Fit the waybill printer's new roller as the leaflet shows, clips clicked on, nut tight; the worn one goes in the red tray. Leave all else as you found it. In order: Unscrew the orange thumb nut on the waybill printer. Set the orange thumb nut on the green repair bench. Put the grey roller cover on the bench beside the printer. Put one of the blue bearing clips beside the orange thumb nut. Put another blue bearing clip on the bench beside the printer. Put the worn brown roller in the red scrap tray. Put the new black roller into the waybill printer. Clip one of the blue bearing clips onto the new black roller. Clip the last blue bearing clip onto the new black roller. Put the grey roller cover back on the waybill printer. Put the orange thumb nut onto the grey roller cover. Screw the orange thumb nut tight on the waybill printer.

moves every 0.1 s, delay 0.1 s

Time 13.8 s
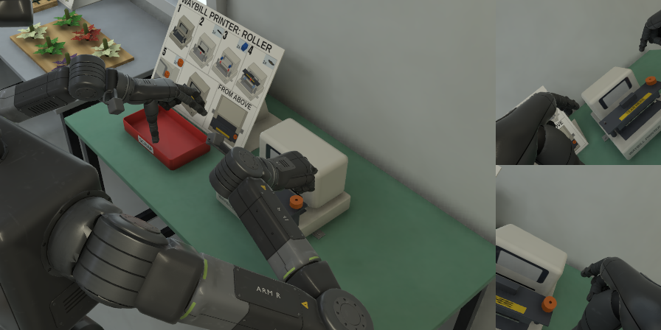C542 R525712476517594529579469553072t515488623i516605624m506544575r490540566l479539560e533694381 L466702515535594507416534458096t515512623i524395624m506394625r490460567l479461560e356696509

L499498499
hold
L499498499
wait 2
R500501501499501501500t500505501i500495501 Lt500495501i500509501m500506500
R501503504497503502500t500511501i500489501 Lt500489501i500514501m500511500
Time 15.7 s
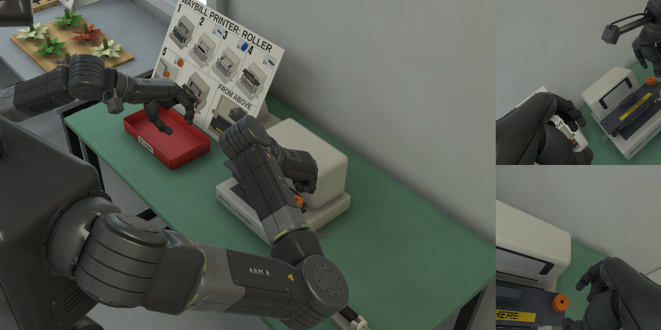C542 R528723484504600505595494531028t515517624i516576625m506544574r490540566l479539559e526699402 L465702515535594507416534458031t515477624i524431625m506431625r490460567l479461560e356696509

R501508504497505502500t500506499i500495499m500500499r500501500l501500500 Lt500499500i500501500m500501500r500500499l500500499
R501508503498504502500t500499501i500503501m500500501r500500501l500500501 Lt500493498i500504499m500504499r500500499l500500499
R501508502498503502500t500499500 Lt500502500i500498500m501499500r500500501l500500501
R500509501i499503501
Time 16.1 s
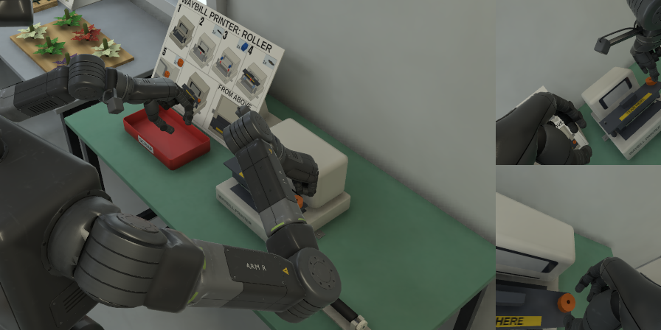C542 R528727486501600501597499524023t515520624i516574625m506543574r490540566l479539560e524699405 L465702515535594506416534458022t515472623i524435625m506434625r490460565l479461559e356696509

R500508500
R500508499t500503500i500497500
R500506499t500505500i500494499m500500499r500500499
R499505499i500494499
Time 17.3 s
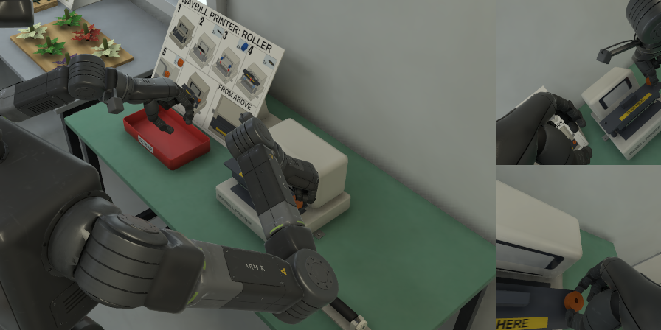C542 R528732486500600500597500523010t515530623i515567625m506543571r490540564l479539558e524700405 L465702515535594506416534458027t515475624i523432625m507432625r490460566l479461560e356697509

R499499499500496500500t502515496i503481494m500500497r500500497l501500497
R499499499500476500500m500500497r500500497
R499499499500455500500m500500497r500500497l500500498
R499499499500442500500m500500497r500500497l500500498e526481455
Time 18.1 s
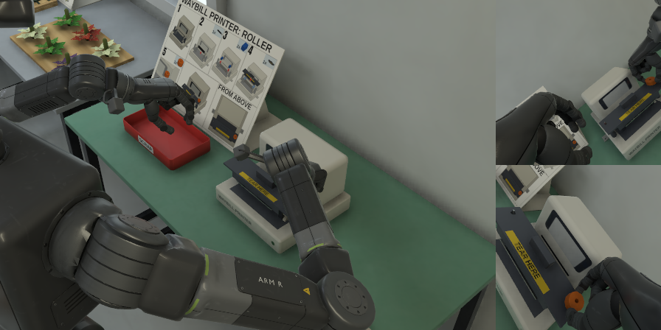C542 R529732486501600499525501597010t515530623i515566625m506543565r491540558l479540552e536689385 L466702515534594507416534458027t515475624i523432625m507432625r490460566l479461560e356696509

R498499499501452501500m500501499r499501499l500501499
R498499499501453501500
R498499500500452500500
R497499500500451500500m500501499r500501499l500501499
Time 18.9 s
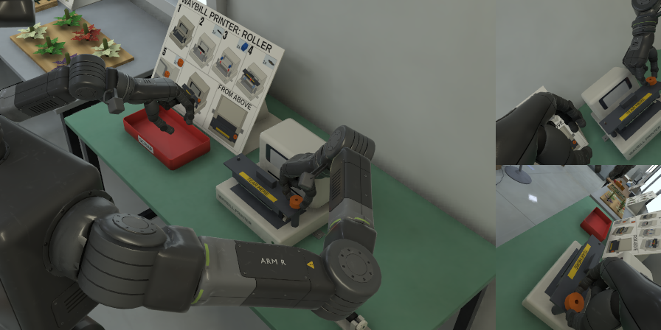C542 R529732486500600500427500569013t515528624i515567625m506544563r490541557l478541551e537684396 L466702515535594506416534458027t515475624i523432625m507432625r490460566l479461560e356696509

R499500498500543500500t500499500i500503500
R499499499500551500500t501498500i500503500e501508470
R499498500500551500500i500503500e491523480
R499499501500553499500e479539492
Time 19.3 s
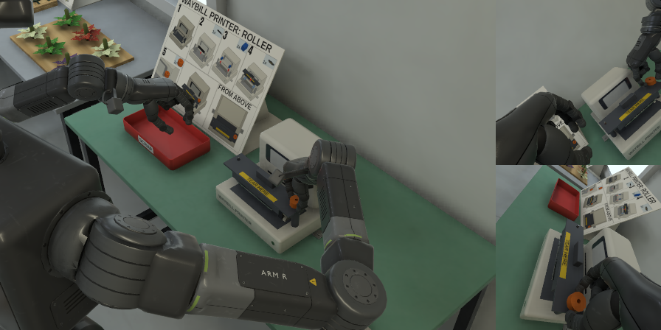C542 R528732486500600500481500598016t515526624i515571625m506544564r490541557l478541552e537688385 L465702515535594507416534458027t515475624i523432625m507432625r490460566l479461560e356696509

R500499500500556499500t500498500m500500501r500500501e475541502
R500499500500560499500t500497500m500500505r500499503l501498503
R501498500500561499500t500500501m500500510r500500509l501498507
R500498500500562499500t500504500i500496500m500500509r500500508l501499507
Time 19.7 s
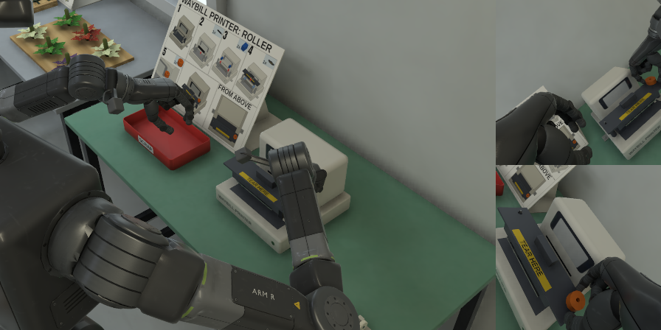C542 R528732486499600500564500576019t515524624i515572625m506543571r490540563l479539557e527702389 L465702515535594507416534458027t515475624i523432625m507432625r490460566l479461560e356696509

R500499500499561499500t500504500
R499499499499550499500t500504500
R499498499499534499500t499500500i500500501
R500499498499502499500t501507498i501493498m500500499r500500499l500500499
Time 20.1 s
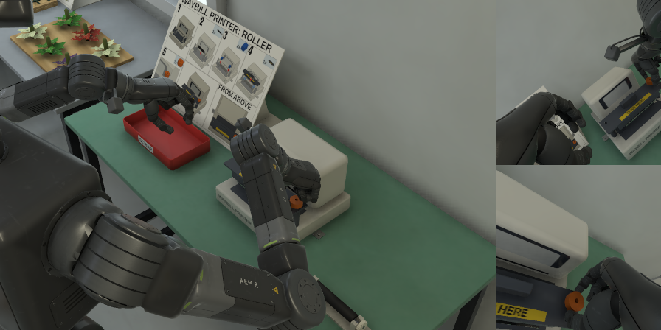C542 R528732486500600501596500530014t515527624i515570625m506543574r490540566l479539560e517708403 L465702515535594506416534458027t515475624i523432625m507432625r490460566l479461560e356696509

R500499499499469500500t501516496i502484496m500500497r500500497l500500497e518492476
R500500498499447500500t502520494i503480494l501500497
R500499498500440500500m500500497r500500497
R500499498500439500500m500500497r500500497l501501498
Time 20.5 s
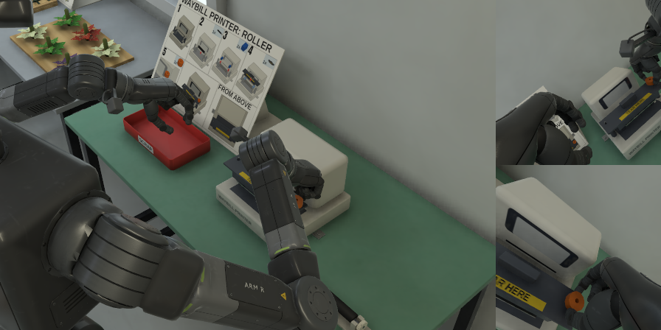C542 R528732486500600499565500576010t516530624i516567625m506544571r490540563l479539557e526703392 L465702515535594507416534458027t515475624i523432625m507432625r490460566l479461560e356697509

R499499499501440501500m500500497l500500498
R499499499501443501500m500500497r500500497l500500498e521472485
R499499499501446501500m500500497r500500497l500500498
R499499499501448501500
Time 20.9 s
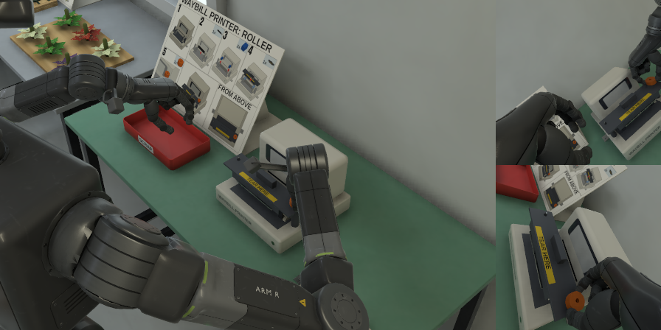C542 R529732486501600499492501600010t515531624i516568625m506544567r490540560l479540554e534693385 L466702515535594507416534458027t515475624i523432625m507432625r490460566l479461560e356696509

R499499500501448501500m500500497r500501497l500501498
R498499500500449501500t502514496i502485496
R498498500501459500500t501505499i501494499m500500499r499500500l501500500
R498498499501474500500t501500500i500501500m500500502r500499502l500499501
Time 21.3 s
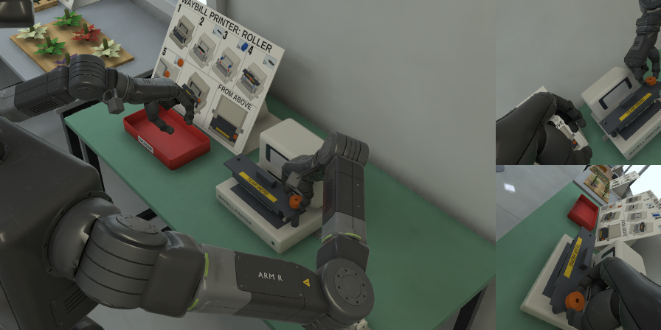C542 R529732486500600500432500574011t514529624i516567625m506544564r490541558l479540552e534690395 L466702515534594507416534458027t515475624i523432625m507432625r490460566l479461560e356697509

R498499499500503500500t500499500i500502500
R498499499499533500500i500502500
R498499498500551500500t500499499i500503500e496517468
R498499499501557500500t500498499i500503500e484532475
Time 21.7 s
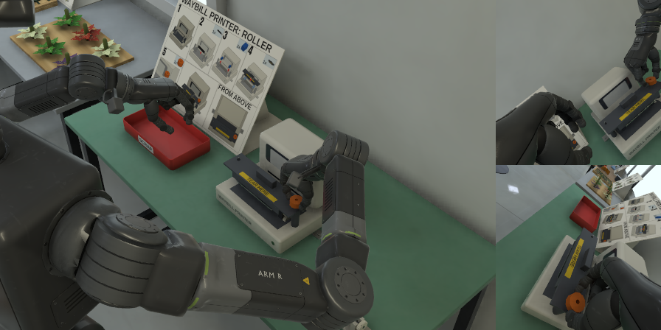C542 R528732486500600499457501590014t514528624i516570625m506544566r490540559l478540553e534692389 L465702515535594506416534458027t515475624i523432625m507432625r490460566l479461560e356696509

R500499500501558499500i500501500e476538488
R501499501500559499500t501496500m500500503r500500502l501500502
R501498501500559499500t501496501i499500500m500500505l501499502
R500498500500560499500m500500506l501499503
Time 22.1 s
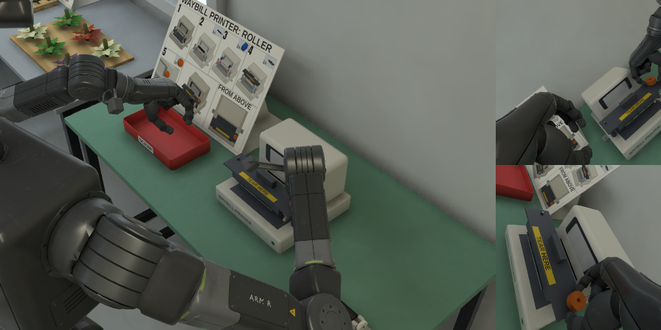C542 R528732486499600499533501594019t515524624i516571625m506543569r490540561l479539555e525705387 L465702515535594507416534458027t515475624i523432625m507432625r490460566l479461560e356696509

R500498500500562499500t500503501i499496500m500500505r500500505l500500505
R500497500500562499500
R500497500500553499500t500505500
R500498499500537498500t500501500i500499500
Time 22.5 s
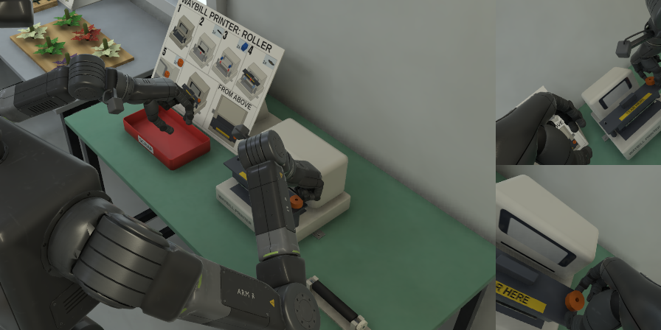C542 R528732486499600500591501542015t515526624i515569625m507543574r490540566l479539560e514712402 L465702515535594506416534458027t515475624i523432625m507432625r490460566l479461560e356696509

R500499499499510498500t500505499i501494499m500500499r500501499l500500499
R500499498499475499500t501511497i502487497m500500497r500500497l500500497
R501499498500450500500t501512496i502486496l501500497
R501498497501440500500t500508497i501490497m500500497r500500497
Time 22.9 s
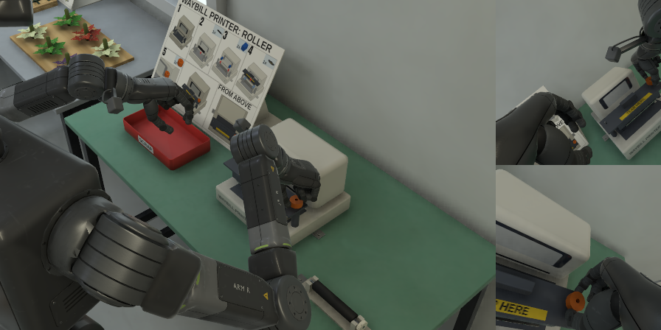C542 R528732486500600499581500559011t516530624i515567625m507543571r490540563l479539557e517711397 L465702515535594506416534458027t515475624i523432625m507432625r490460566l479461560e356696509

R500498498501440500500t499510497i502488497m500500497r500500497l501501498
R499498499501440501500t499511497i502486496m500500497l500500498
R499498499501441501500t499513496i503484495m500500497r500500497l500500498
R499498499501442501500t500515496i503482495m500500497r500500497l500500498e522473496
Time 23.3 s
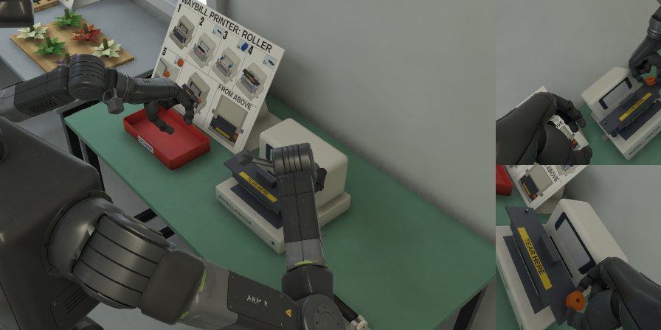C542 R528732486500600499512501599010t516530623i515567625m507543568r491540560l479539555e527703387 L465702515535594506416534458027t515475624i523432625m507432625r490460566l479461560e356696509

R500498499501444501500m500500497l500501498
R500497499501445501500m500500497r499501498l500501498
R499498500501448501500t501510497i502487497r500501499l500500499
R498498500501459501500t500503499i500496499m500500501r500500501l500499500
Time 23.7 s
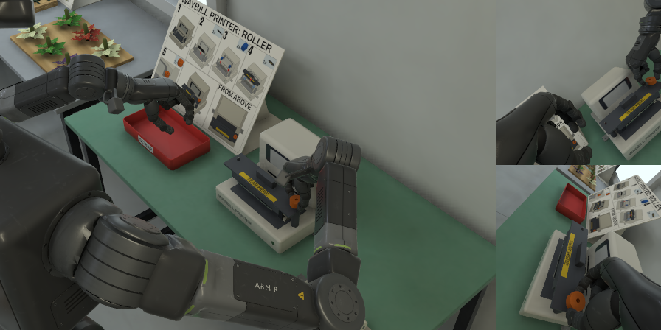C542 R529732486500600499441501580010t515530624i516567625m507543564r490541558l479540553e532695394 L465702515535594507416534458027t515475624i523432625m507432625r490460566l479461560e356697509

R498497499501473500500t500499500i500501500m500500502l500499501
R498498499501487500500t500499500i500502500
Rt500499500i500503500
Rt500499500i500503500
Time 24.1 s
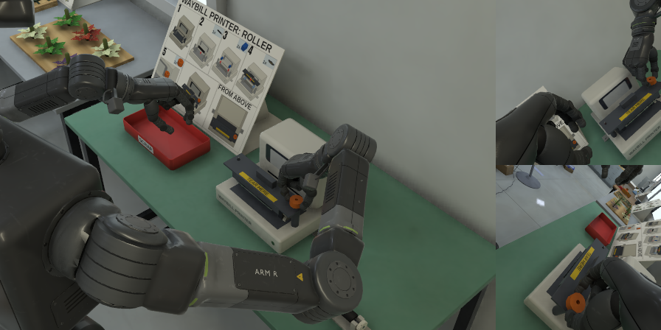C542 R528732486500600500423499564014t515527624i515569625m507543566r491540559l478539554e531693399 L465702515535594507416534458027t515475624i523432625m507432625r490460566l479461560e356697509

Rt500499500i500501500
hold
hold
R500498499
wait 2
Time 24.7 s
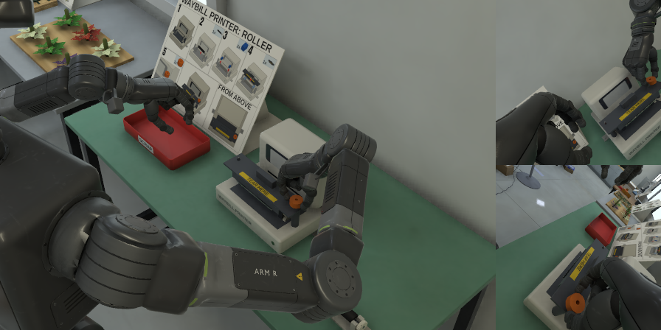C542 R528732486500600500423499564016t515526624i515570625m507543566r491540559l478539554e531693399 L465702515535594507416534458027t515475624i523432625m507432625r490460566l479461560e356697509

Rt500497500i500501500m500500503r500500502l501500502
R499499499t500496500i500502500m500500505r500500504l501500504
Rm500500506
Rm500500505r500500504l500500503
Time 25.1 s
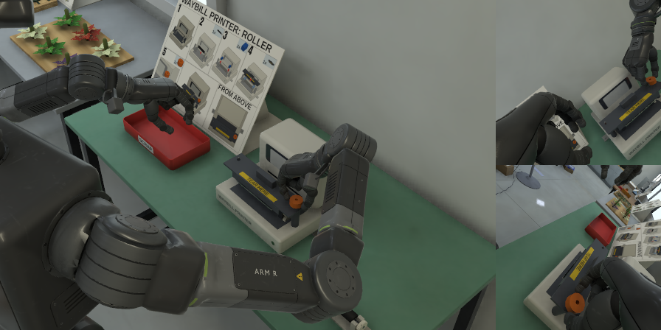C542 R528732486500600500423499564020t515523624i515571625m507543571r491540563l479539557e531693399 L465702515535594507416534458027t515475624i523432625m507432625r490460566l479461560e356697509

R499499499499513500500
R500499499499535499500l500500502
R499499499500551499500i500501500r499500502e496518466
R499498498501557500500e484530473
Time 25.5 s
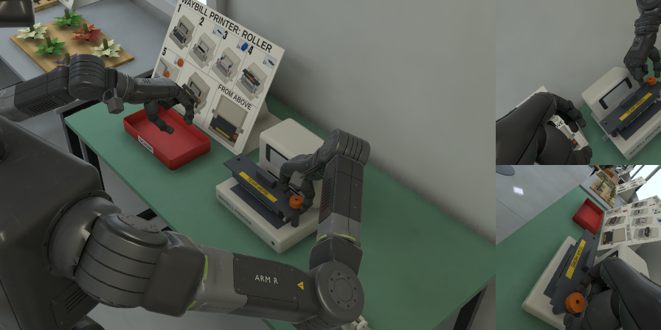C542 R529732486501600499453501588021t515522624i515572625m507543574r490540565l479539559e531696391 L465702515535594506416534458027t515475624i523432625m507432625r490460566l479461560e356697509

R498499499501558500500e478532484
R499499500500560500500
R499499501500561500500
R500499501500561500500
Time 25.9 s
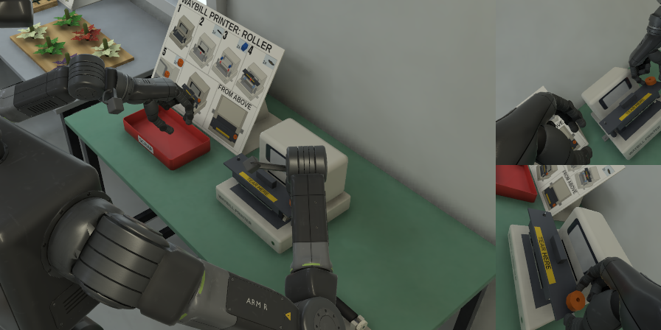C542 R528732486499600500532501595021t515522624i515573625m507543574r490540566l479539560e523707388 L465702515535594507416534458027t515475624i523432625m507432625r490460566l479461560e356696509

R500499500500561499500t500504500i500497500
R499499499499562499500
R499498500499554499500i500497500
R500498501499539499500t500503500i500497500
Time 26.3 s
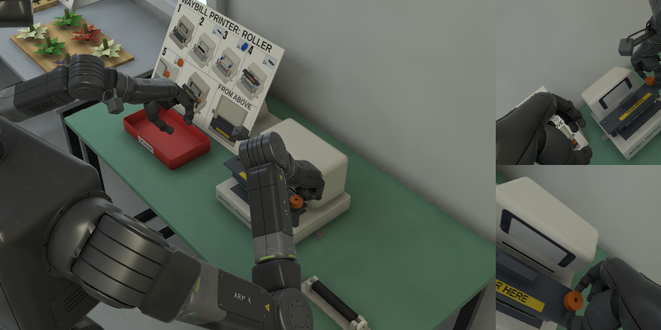C542 R528731486499600501591500543016t515526624i516570625m507543574r490540566l479539560e511714402 L465702515535594506416534458027t515475624i523432625m507432625r490460566l479461560e356696509

R501498500499512499500i500496500
R500500499499478500500t500502500
R501500498499452500500t500503500i500496500
R500499497499441500500t500504499i501495499r500500499
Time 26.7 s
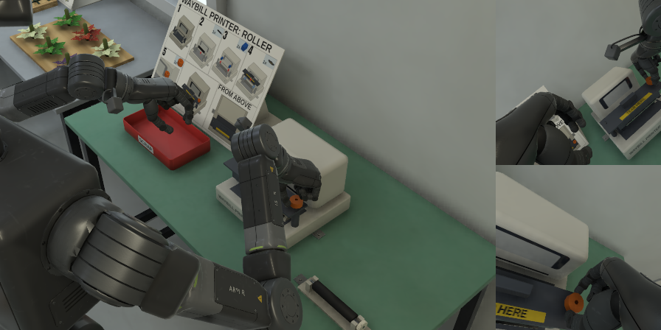C542 R529731486500600500582500557014t516527624i515568625m507543574r490540566l479539560e513713399 L465702515535594506416534458027t515475624i523432625m507432625r490460566l479461560e356696509

R500499498500439500500t499512497i501488497m500500497r500500497l500500498
R499499499501438500500t501518495i503481494
R499498500501439501500t500516495m500500497r500500497l501500497
R499498499501440501500t501517495i503481494m500500497r500500497
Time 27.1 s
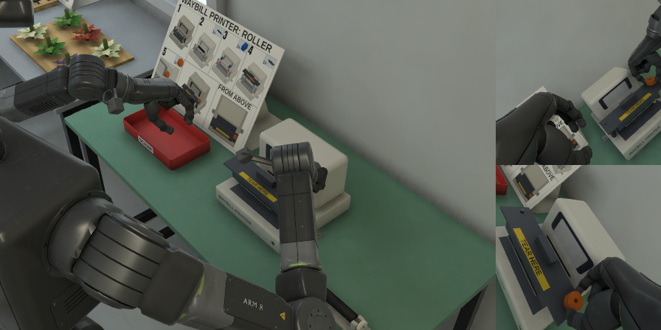C542 R529732486501600499514501599010t516530624i516566625m507543571r490540563l479539557e525705388 L465702515535594507416534458027t515475624i523432625m507432625r490460566l479461560e356696509

R499498499501440501500i502480494m500500497l501501498
R499498499501440501500m500500497r500500497l501500498
R499498499500445501500t501510498i502488497m500500499r500500499l500500499
R498498499501458501500t500501500i501498500m500500501r500500501l500500501
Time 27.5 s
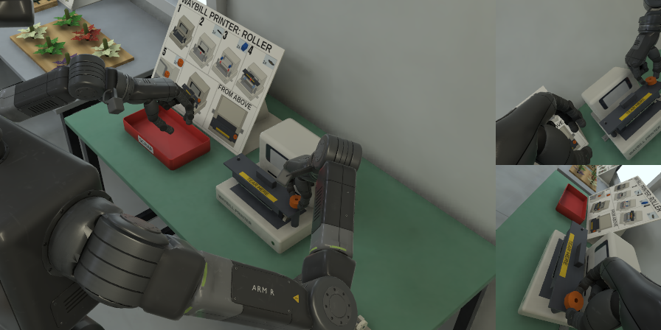C542 R529731486501600499439501579010t516530624i515567625m507543568r490540561l479540555e530697395 L465702515535594507416534458027t515475624i523432625m507432625r490460566l479461560e356696509

R498498499501483501500t500499500i501501500m500500502
R499499498500519500500t500499500i501502500l500500501
R499499498499546500500t500499500i500502500
R499499498500557500500t500498500i500502500e494518468
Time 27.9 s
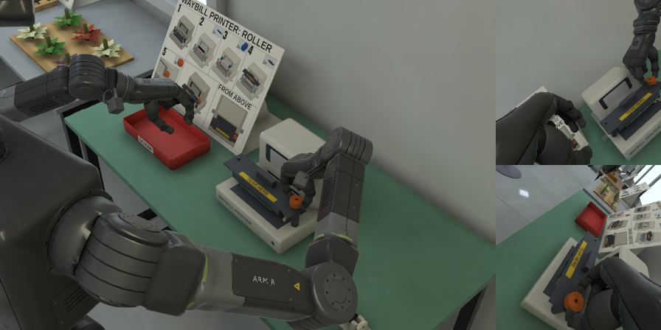C542 R529732486500600499449501586014t515528624i516569626m507543569r490540562l478540556e530698393 L465702515535594506416534458027t515475624i523432625m507432625r490460566l479461560e356696509

R499498500501558500500t500497500i500503500e483526481
R500499501501560500500i500502499
R499499501500560500500t500498500e475527507
R499499500500561499500t500497500m500500502r500500502l500500502
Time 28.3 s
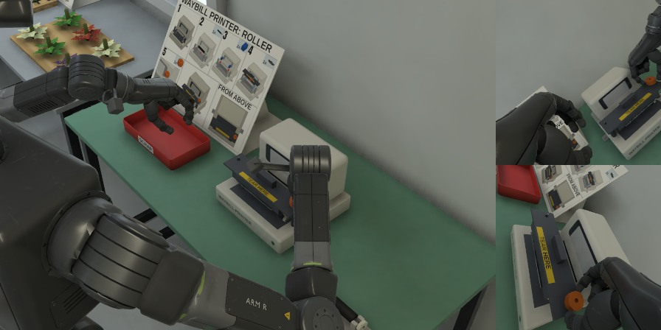C542 R529731486500600500528501596018t515525624i516572625m507543569r490540562l478540556e522708388 L465702515535594507416534458027t515475624i523432625m507432625r490460566l479461560e356696509

R499499500500561499500t500503500i499497500m499500505r500500504l501499504
R499498500500562499500t500504500i499492500
R499498500499557500500i500495500
R499499500499542499500t500503500i500496500
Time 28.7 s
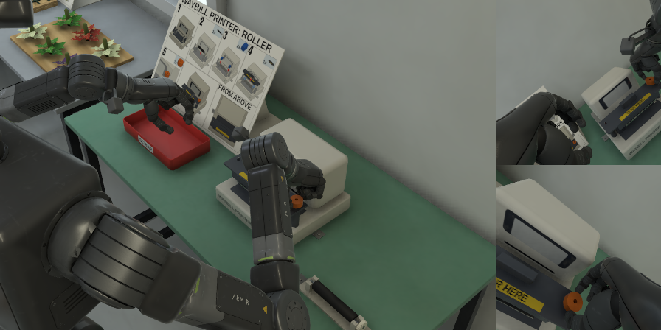C542 R529731486499600501589500545014t514527624i515568625m506543574r490540566l479539560e510715402 L465702515535594507416534458027t515475624i523432625m507432625r490460566l479461560e356696509

R499499500499519499500t501502500i500499500
R499499500499485500500t502509498i501492498m500500498r500501498l500501498
R500500499499456500500t503517495i502484495m500500497r500500497l500500497e525493467
R500500498500442500500t502516496i502485496m500500497l501500497
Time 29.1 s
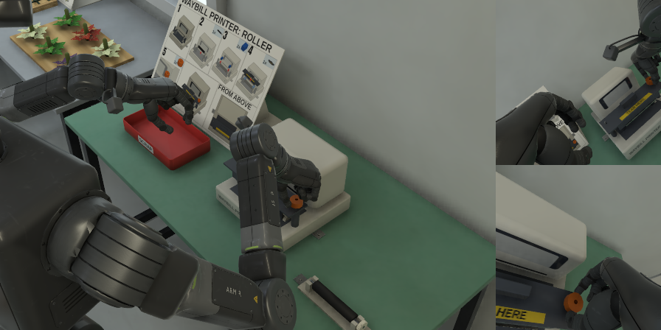C542 R529731486500600500578500562012t515528624i515566625m506543572r490540564l479539558e512714400 L465702515535594506416534458027t515475624i523432625m507432625r490460566l479461560e356696509

R500499498500439500500t501514496i502487496m500500497r500500497l501500497
R499499499500439501500t501516496i503485496m500500497r500500497
R499499500500439501500t500517495i503482495m500500497l500500498
R499499499500439501500i503481494m500500497r500500497l500500498
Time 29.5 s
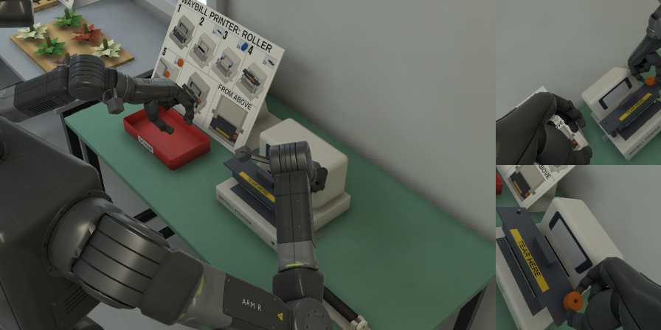C542 R529731486501600499516501599011t515529624i515567625m506543569r490540561l479539555e524706388 L465702515535594507416534458027t515475624i523432625m507432625r490460566l479461560e356696509

R499499499501440501500m500500497l500500498
R499499499501439501500m500500497r500501497l500501498
R499499499500444501500t501511497i502487497m500500499r500500499l500500499
R499499499500457501500t500503499i500497499m500500501r500500501l500500501
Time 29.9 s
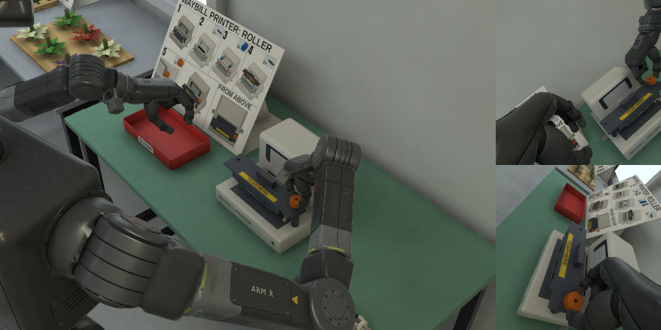C542 R529731486501600500440501580011t514529624i515567625m506543565r490540558l479540553e529698395 L465702515535594507416534458027t515475624i523432625m507432625r490460566l479461560e356696509

R499499499500480501500t500499500i500501500m500500502
R499499498500515501500t500499500i500502500
R499499498500544500500t500498500e496517470
R499499498500557500500t500498500i500502500
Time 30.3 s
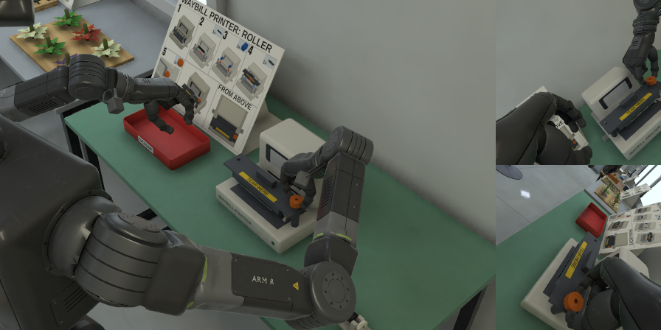C542 R529731486500600499456501590015t514527624i515570625m506543567r490540560l478540554e529699393 L465702515535594506416534458027t515475624i523432625m507432625r490460566l479461560e356696509

R499498499500558500500t500497500i500503500
R499498500500559500500
R499499501501560499500e480522503
R499499501501561499500t500497500m500500501r500500501l500500501
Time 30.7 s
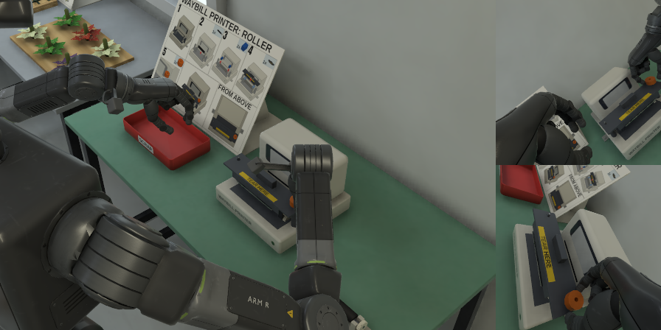C542 R529731486500600500535500594019t514524624i515572625m506543567r490540560l478540554e524706388 L465702515535594507416534458027t515475624i523432625m507432625r490460566l479461560e356696509

R499499500500561499500t501503500i500497500m500500507r500500506l500499505
R499499500500562500500t501505500i500496500
R499499500499558500500t501504500i500496500
R499498500499544499500t501500500i500496500
